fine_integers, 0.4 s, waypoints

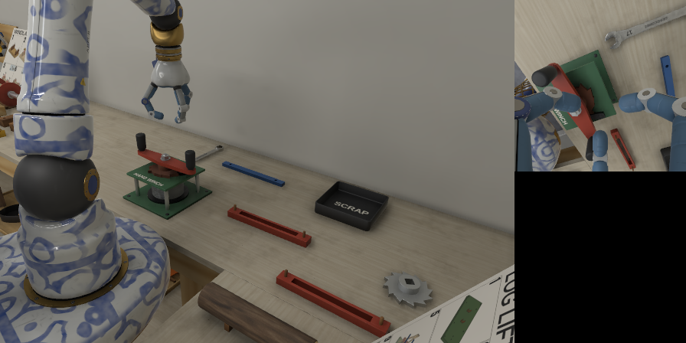R 422 249 183, 1 1 -100, 75 -66 0, 47, tips 0 -32 133, 27 15 133, -27 16 132. Base. Camera -86 -556 517, 63 63 -46, 71 -70 3
42160,24882,18334,-28585,-12920,-160,4677,0,-3161,13280,2677,1541,13270,-2742,1583,13215,0,0,0

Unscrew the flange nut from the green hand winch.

38715,22280,18175,-30891,-5576,-70,4767,0,-3157,13245,2713,1551,13284,-2795,1558,13245,9,-3,0
